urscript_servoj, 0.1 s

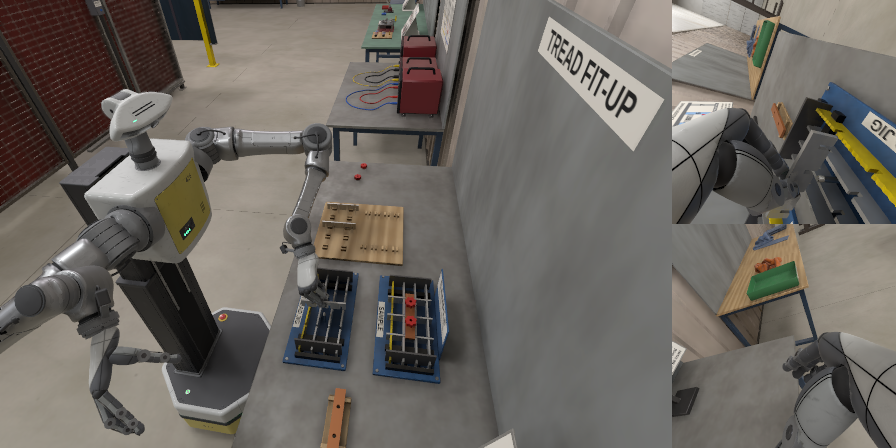R joints -46 74 79 140 -113 99 -39, 340 -532 315, 78 3 -62, -20 -94 -29, 104, tips 9 -10 133, 25 112 135, 7 113 135, -11 113 131. L joints 87 33 -103 115 15 -38 44, 564 -135 94, 54 -7 -84, 2 100 -8, 0, tips 17 -44 134, 18 -58 136, 7 -48 68, -11 -47 60. Torso joints 746. Base. Camera 730 -753 959, -14 74 -66, 99 16 -3
servoj([-0.8024, 1.2982, 1.3725, 2.4372, -1.9757, 1.7256, -0.6847]) # right
rq_move(0) # right
set_thumb([0.009, -0.010, 0.133]) # right
set_index([0.025, 0.112, 0.135]) # right
set_middle([0.007, 0.113, 0.135]) # right
set_ring([-0.011, 0.113, 0.131]) # right
servoj([1.5161, 0.5730, -1.7973, 2.0008, 0.2652, -0.6628, 0.7682]) # left
rq_move(255) # left
set_thumb([0.017, -0.044, 0.134]) # left
set_index([0.018, -0.058, 0.136]) # left
set_middle([0.007, -0.048, 0.068]) # left
set_ring([-0.011, -0.047, 0.060]) # left
set_torso([0.746])
set_base([0.000, 0.000, 0.0000])

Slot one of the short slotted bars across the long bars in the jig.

servoj([-0.8017, 1.2994, 1.3741, 2.4393, -1.9736, 1.7270, -0.6827]) # right
servoj([1.4968, 0.4789, -1.7808, 1.9124, 0.2692, -0.6693, 0.7658]) # left
set_thumb([0.021, -0.076, 0.119]) # left
set_index([0.025, -0.024, 0.118]) # left
